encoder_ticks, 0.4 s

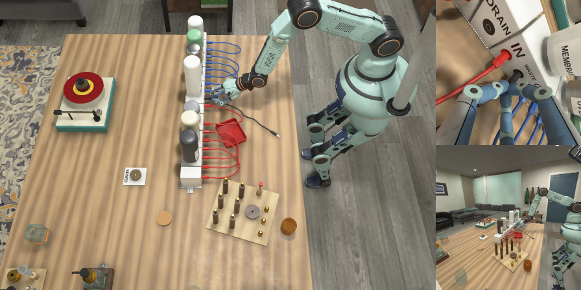R joints -7 51 106 16 -34 53, 631 42 48, 75 -5 -66, 27 -88 38, 1, tips 0 -7 145, 2 5 142, -12 2 143. Torso joints 285. Base. Camera 608 1108 1469, 0 -50 -87, -100 0 0
1972,2629,3255,2227,1663,2649,1,0,-7,145,2,5,142,-12,2,143,285,0,0,2048

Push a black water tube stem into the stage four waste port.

1972,2627,3256,2228,1666,2647,60,0,-38,146,29,17,147,-35,21,147,285,0,0,2048
